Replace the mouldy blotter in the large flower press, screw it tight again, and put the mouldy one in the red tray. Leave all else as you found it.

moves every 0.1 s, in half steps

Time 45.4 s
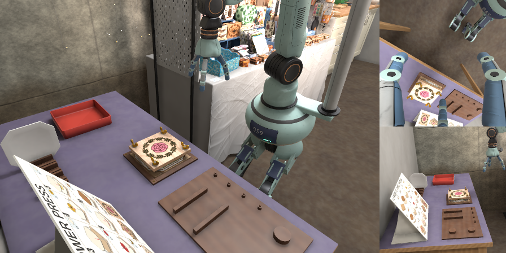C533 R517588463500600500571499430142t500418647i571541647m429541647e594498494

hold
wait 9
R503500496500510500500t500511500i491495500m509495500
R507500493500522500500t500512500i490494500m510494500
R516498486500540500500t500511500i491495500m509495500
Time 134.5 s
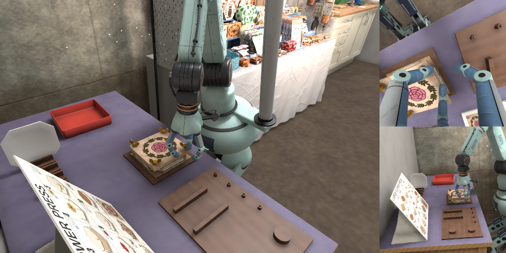C533 R500623400500600500474500403044t500472646i527515647m473516646e511502463

R489502555498534500500
R463502550500534500500t500496501
R447500521502532500500t500496501
R443498492502532500500t500496500
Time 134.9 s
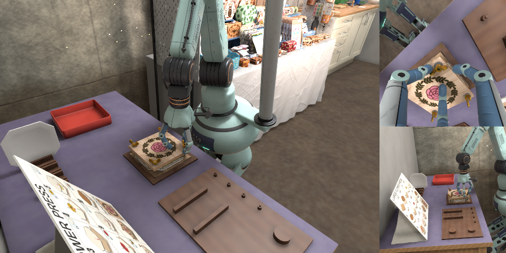C533 R492623408500600500451500413048t500467647i527515647m473516646e512500469

R460500466500532500500t500499500
R482500453500534502500
R513498461500532502500t500504499
R537500479498532500500t500505499
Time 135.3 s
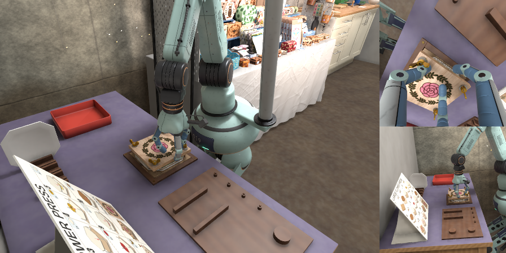C533 R489623400500600500433500425049t500465647i527515647m473516646e509502463

R545500508498534500500t500504499
R539500538500534500500t500504500i498499500m502499500
R513500554500532500500t500506498i492496497m507496498
R486500557500532500500t500503500i497498500m502499500
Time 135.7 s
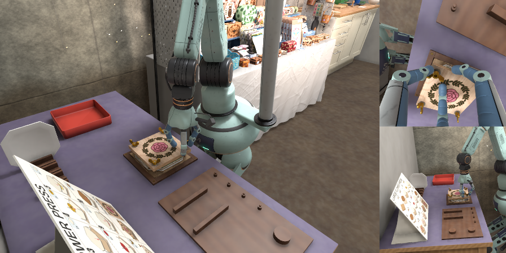C533 R495623408500600500415500447039t500472646i523513645m476514646e512500468

R475500535500520500500t500505499i494496498m506497498
R478500513t500513496i484491493m516491493
R506500499t500502500i497498500m503498500
R537498493500500500500t500496502i505503503m496502503
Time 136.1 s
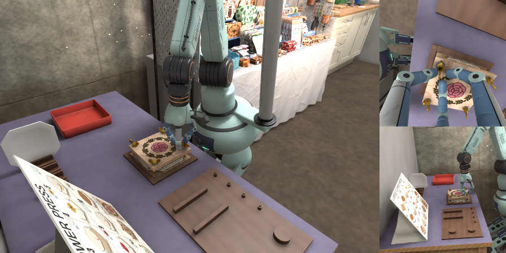C533 R494623411500600500412500452021t500479644i515508643m484509643e513500471

R537496495
hold
Ri503502500
Rm499501500
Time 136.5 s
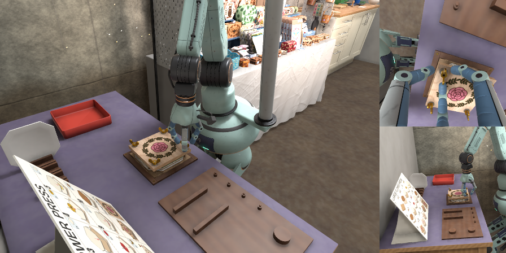C533 R498623410500600500412500452038t500473647i523514647m477513647e513499472

hold
hold
R498502498500478500500
R499504496502456500500t500504500i496498500m504498500
R499504496502448500500
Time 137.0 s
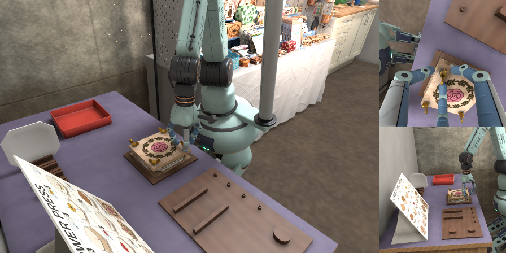C533 R497623410500600500418500443038t500473647i524514646m477514647e513500471

R497504496500452500500t500506500m505497500
R498502498500470500500t500506500i496498500m505497500
R500500500500490500500t500505500i496498500m505497500
Rt500505500i496498500m505497500
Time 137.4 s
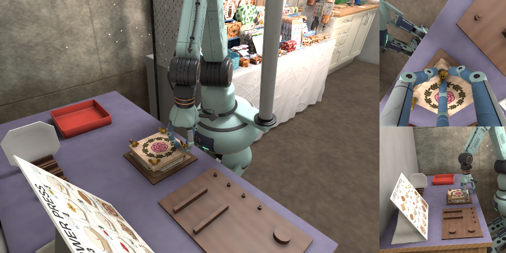C533 R497624409500600500437500422024t500481647i519511646m483510647e513500470

Rt500505500i496498500m505497500
Rt500505500i496497500m505497500
Rt500505500i496497500m505497500
Rt500501500i496497500m505497500
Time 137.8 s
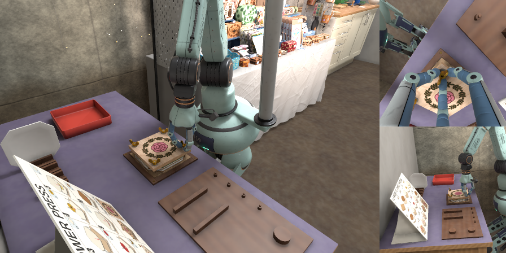C533 R497623409500600500437500422014t500485647i515509647m488507647e513500471

Ri496497500m501499499
Ri495497500
Ri495497499
Ri494496499
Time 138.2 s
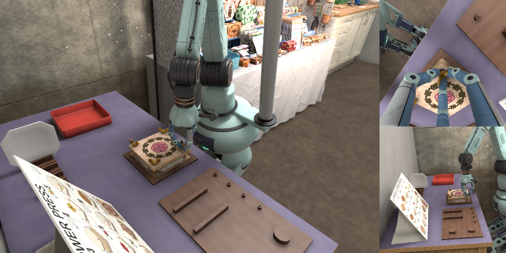C533 R497623409500600500437500422012t500484648i511507648m489507647e513500471

Rt500504498i497498498m502498499
Rt500507497i493495496m506496497
Rt500509496i492494494m509495495
R500496500m508495496
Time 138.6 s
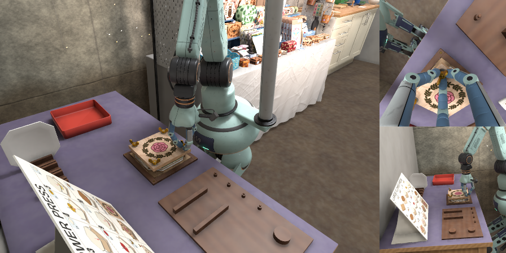C533 R497623409500600500437500422009t500486647i510507647m490506646e513500471

R500494500i492494495
R500494500
Ri492493495
hold
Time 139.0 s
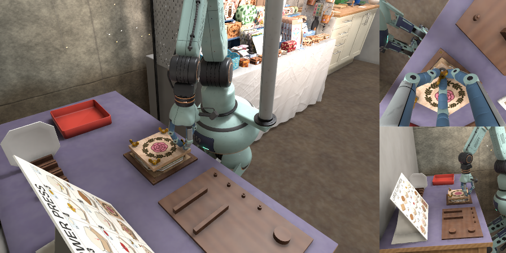C533 R497622409500600500437500422009t500486647i510507647m490506646e513500471

hold
R500490500
R500480498500498500500
R510474489500490500500
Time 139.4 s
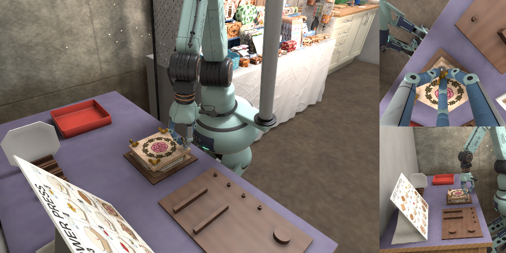C533 R497620409500600500438500422009t500486647i510507647m490506646e514499473

R521474479500480500500
R540484459500466500500
R556496441500452500500
R571500425500438500500
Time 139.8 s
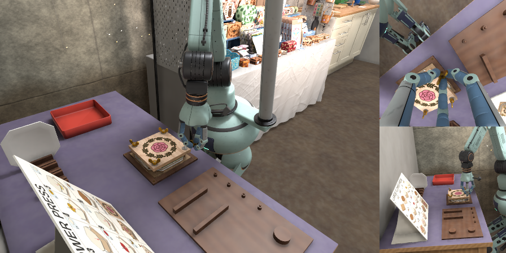C533 R507617399499600500464500407009t500486647i510507647m490506646e513500469

R580500416500428498500i492492495
R584500414500424498500t500509496i491492495m508495496
R585500410500424500500t500510495i490492494m509495495
R585500410500424500500i489491493
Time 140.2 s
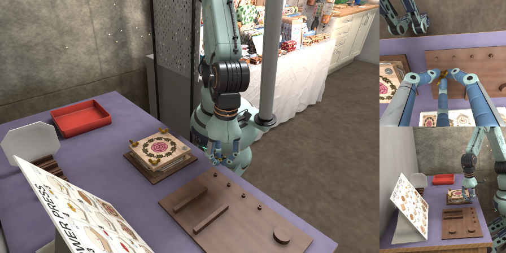C533 R525617380499600501519501402009t500486647i510507647m491506646e516504454

R584502412498426498500
R584508412498430498500
R580516418498442498500m508494495
R566526432498464498500
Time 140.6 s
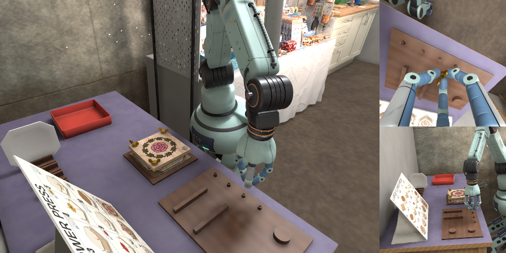C533 R541619364500600500559500419009t500486647i510507647m491506646e523512438

R549534448498482500500
R531528468
R517520482t500509496i491492494m507496496
R505510493t500508497i492492495m506497497
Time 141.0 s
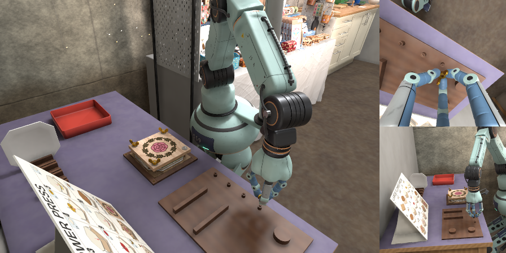C533 R549624356500600500565500424009t500486647i510507647m491506646e527518429

Rt500507497m505497498
R500500500
Rt500508496i492493495
hold
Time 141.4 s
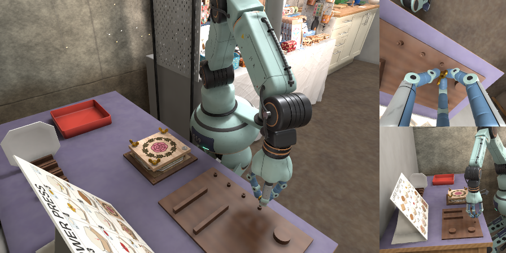C533 R549625356500600500565500424009t500486647i511506647m491506646e528518429

hold
R500500502m506496496
R501504506
R501506508t500509496i491492494m507495496
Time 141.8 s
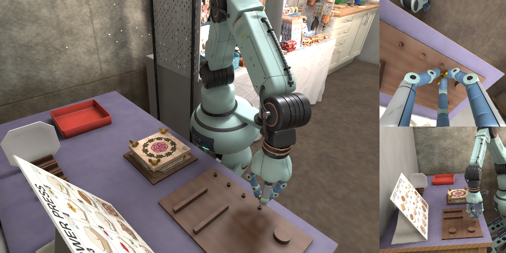C533 R549626357500600500565500424009t500486647i511506647m491506646e528518429

R501508506
R500510502
R500512500
R500510500
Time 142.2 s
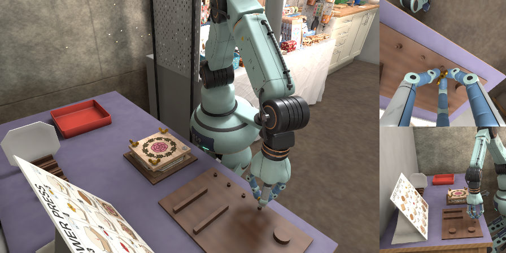C533 R549628357500600500565500424009t500486647i511506647m491506646e528518429

R500510500
R500512500
R500512500
R500512500
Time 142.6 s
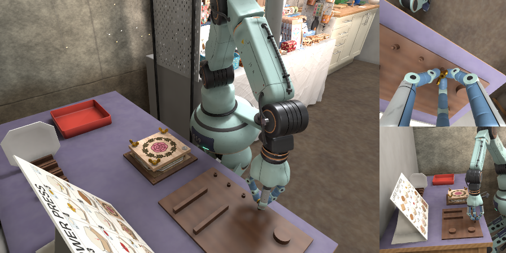C533 R550630357500600500565500424009t500486647i511506647m491506646e528519428

R500510500
R500508500
R500506500
R500506500
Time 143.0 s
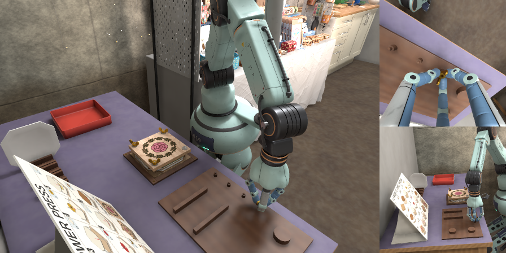C533 R550632357500600500565500424009t500486647i511506647m491506646e528520427

R500506500
R500506500
R500500500t500510495i490491493
Rm507495496
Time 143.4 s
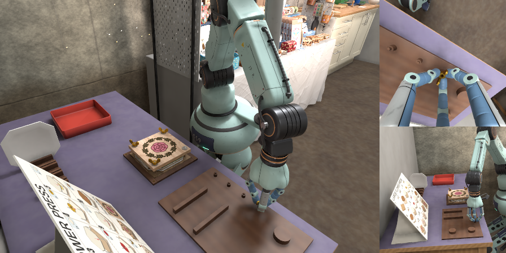C533 R550632357500600500565500424009t500486647i511506647m491505646e528520427

hold
hold
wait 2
Rt501509496i491491495m505496497
R498500498t500508497i493493496m504498498
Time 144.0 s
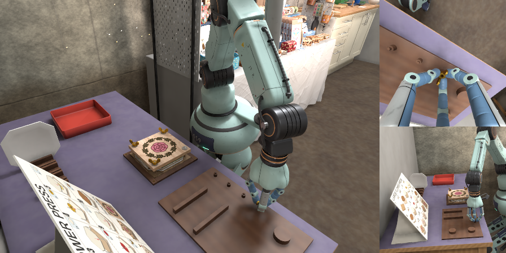C533 R550632357500600500565500424009t500486647i511506647m491505646e528520427

hold
R498502498t501509496i492492495
R502502498
hold
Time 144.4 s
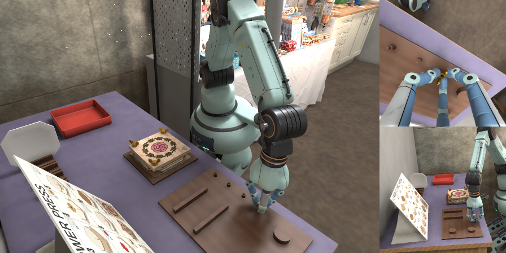C533 R550632356500600500565500424009t500486647i511506647m491506646e528520426

R504502503
Ri491492494m504496497
R501502504t501509496
R499502504i491492494m506495497
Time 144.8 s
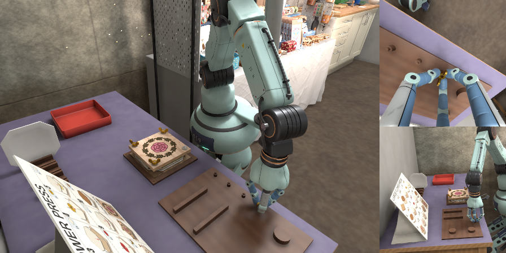C533 R550633357500600499565500424009t500486647i510506646m490507646e528520426

R498502502t501510495i491491494m507495496
R496500501t501511494i490491493m508494495
R496500499
R498502498t501510495m508493495
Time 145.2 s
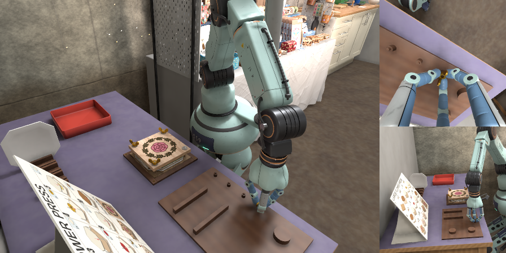C533 R549633357500600500565500424009t500487646i510507647m491507646e528520426

R499502496
R500502498
R502502500
R502500502
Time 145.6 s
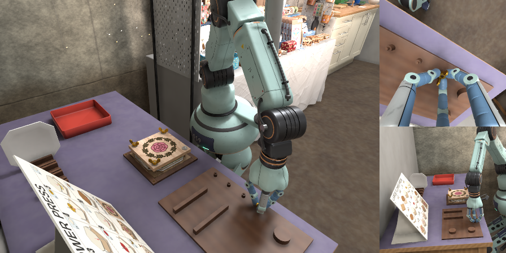C533 R549633357500600500565500424009t500486647i510507646m490506646e528521426

hold
Rt501508497i493492496m504497499
hold
Rm504497498
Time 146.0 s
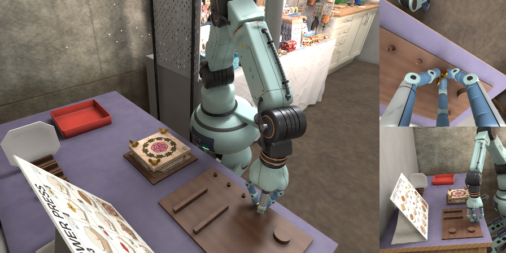C533 R549633357500600500565500424009t500486647i510507647m490506647e528521426

R500502500502500500500t501509496i493491495m505497497
hold
R500500500
R500500500i491491494m506496496
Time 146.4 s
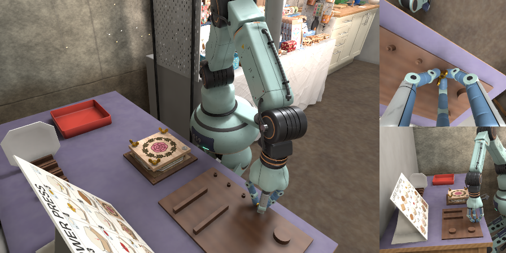C533 R549633357500600500565500424009t500486647i510506647m490506646e528521426

Rt501510495m506495496
hold
Rt501508496i492492495m505496497
Rt500503499i497497498m502498499
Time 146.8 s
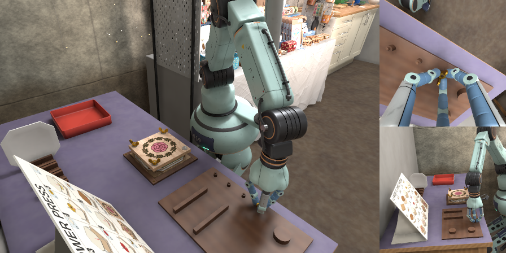C533 R549633357500600500565500424009t500486647i510506647m491506646e528521426

Rt500499500i501500500m499500500
Rt500497500i503501500m498502500
Rt500495500i504502500m496503500
Rt500489499i511506499m489506500
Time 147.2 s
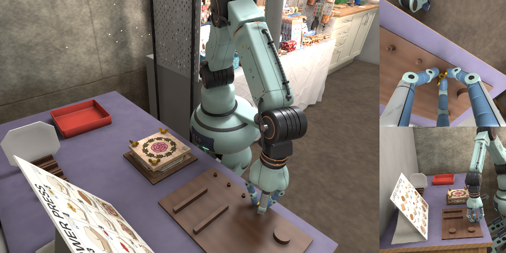C533 R549633357500600500565500424016t500482647i513508647m488508646e528521426

Rt500492499
Ri507504500m493503501
Rt500498500i504502500m496502500
R500498500500498498500t500499500m498501500
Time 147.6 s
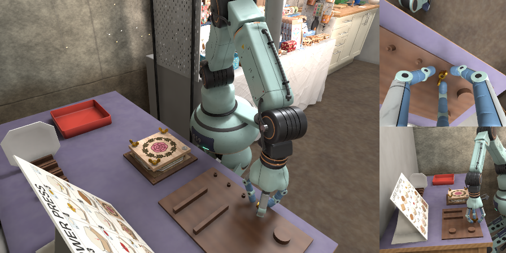C533 R549633357500600500565500424034t500474646i522513646m479512646e528521426

R500496500i501500500
R500486500500500500500
R500476500t500503500i497498500m502498500
R496470503500508500500t500505500i496498500m503498500
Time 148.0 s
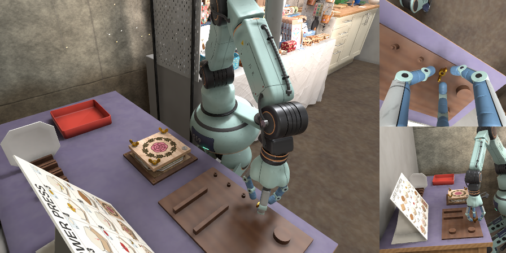C533 R549629357500600500565500424033t500475646i521512646m479512646e528520427

R487466506500520500500i496498500
R474470517500540500500t500505500i496498500m504498500
R458476525500560500500t500504500i496498500
R445478533500582500500t500502499i497498499m502499499
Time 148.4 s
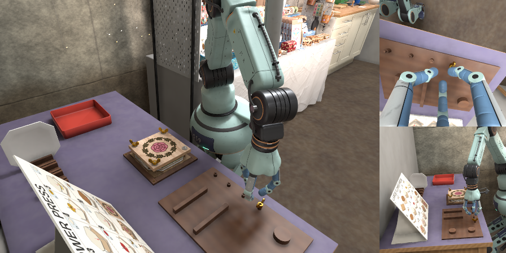C533 R542624361500600500535500406023t500481646i517510646m483510646e525515432

R432476539500600500500t500510496i487492494m513492494
R421476546500610500500t500502499i497498499m502498499
R414478551500614500500t500509497i489494495m511494495
R404482556500610500500t500495502i506503503m495503503
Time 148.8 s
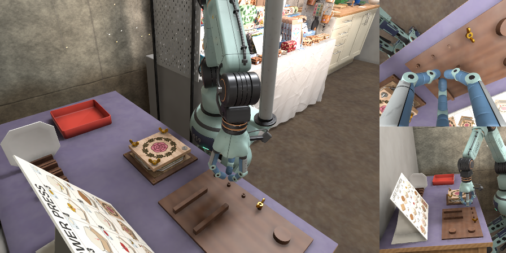C533 R525618371501600499456500410006t500488644i508505643m491505643e518509443

R395488561500604500500t500496502
R388496566502596500500t500494503
R388500568502588500500m497502502
R386502567500586502500
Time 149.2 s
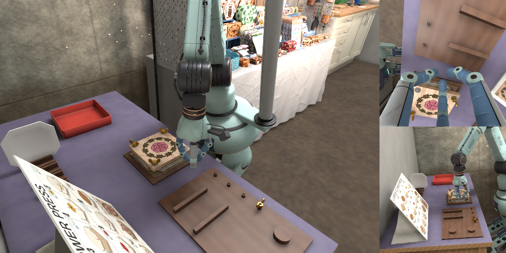C533 R501618385501600499408501460019t500482647i515508646m485509646e511505455

R386502567500584502500
R388502566502584502500
R388502566502584500500
R389502564502582500500
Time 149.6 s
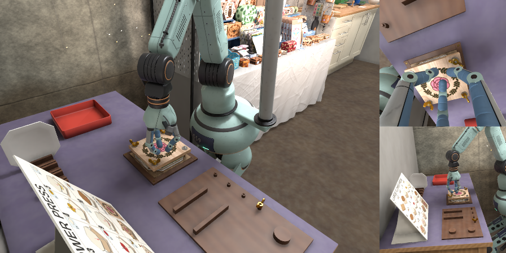C533 R477618399501600499403501522020t500482647i516509646m484509647e508503463

R389502564502582502500
R402500555502572502500
R417500547502562502500
R441502534502544502500
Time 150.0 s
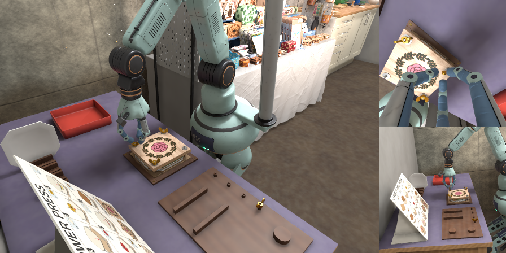C533 R457618411500600499426501567020t500482647i516509646m484509647e504503464

R463502521500526502500
R481500508500512502500
hold
R500500500
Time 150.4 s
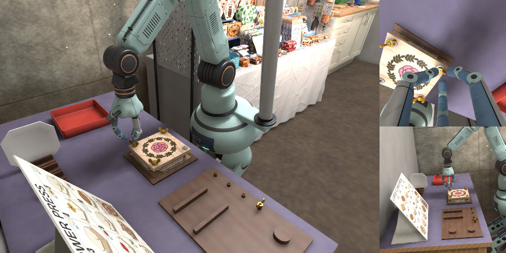C533 R453618413500600499432501574020t500482647i516509646m484509647e503504464

hold
R500500500
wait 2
R500512500500498500500
R498522498502496500500
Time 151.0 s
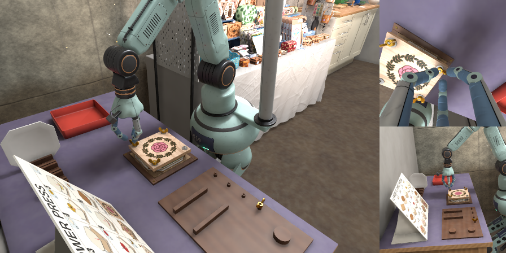C533 R453619413500600499432500573020t500482647i516509646m484509647e502504464

R498524498502496500500
R499520496500492500500
R501512496500470500500
R501506496500446500500
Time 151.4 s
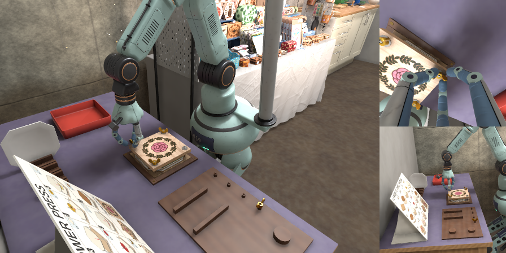C533 R453623412500600500424500565020t500482647i516509646m484509647e500505461

R503502496500434500500
R503502496500432498500
R504500497500428498500
R504500497500424500500
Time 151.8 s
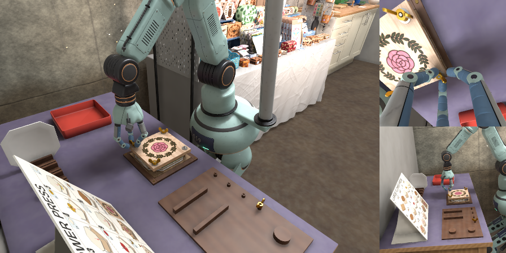C533 R453624411500600500404500527020t500482647i516509646m484509647e500506461

R506500497500414500500
R506500497500406500500
R508500499500396500500
R508500501500390500500
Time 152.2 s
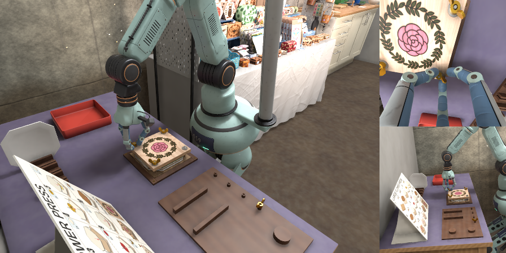C533 R455624411500600500412500453020t500482647i516509646m484509647e501505461

R508500503500388500500
R507500505502388500500m501499499
R505500505502388500500
R505500507500390500500m502499499
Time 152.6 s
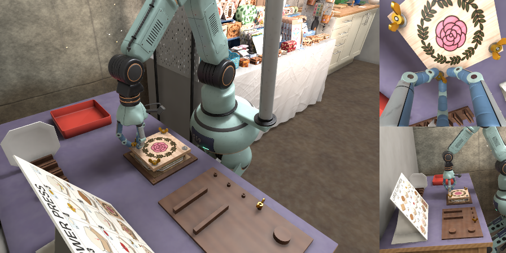C533 R457624411500600500476500403020t500482647i516509646m484509647e502505462

R503500508500388500500
R501500508502388500500
R499500508502388500500
R499500508500386500500t500499500
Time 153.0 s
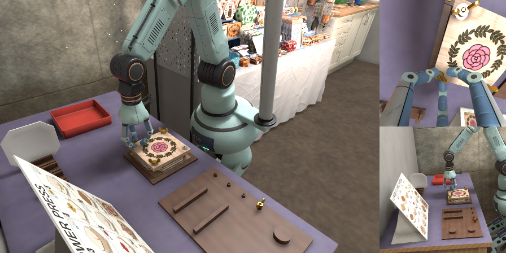C533 R457624413500600500556500417020t500482647i516509646m484509646e502504463

R497500508500388500500
R495500505502388500500
R495500505502386500500
R493500505500388500500t500499500
